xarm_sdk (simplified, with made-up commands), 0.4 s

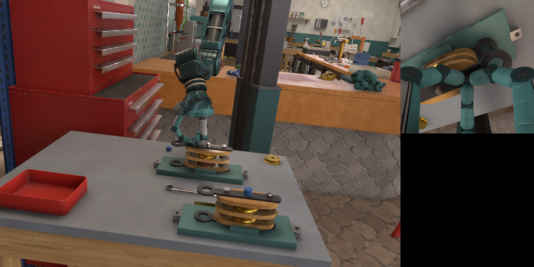R 288 443 938, 0 0 -100, 22 -98 0, 9, tips 0 -14 136, 11 6 135, -11 6 135. Base. Camera 544 1287 1277, -29 -90 -33, -96 28 10
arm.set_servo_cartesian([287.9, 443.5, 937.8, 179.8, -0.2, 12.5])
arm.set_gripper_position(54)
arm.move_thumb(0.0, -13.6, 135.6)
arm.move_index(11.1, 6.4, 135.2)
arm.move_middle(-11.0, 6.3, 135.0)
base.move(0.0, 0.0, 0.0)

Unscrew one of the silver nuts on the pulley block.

arm.set_servo_cartesian([288.1, 443.8, 937.0, 179.6, 0.1, 63.6])
arm.set_gripper_position(0)
arm.move_thumb(0.0, -8.3, 133.8)
arm.move_index(6.2, 3.4, 133.3)
arm.move_middle(-6.9, 3.3, 132.3)
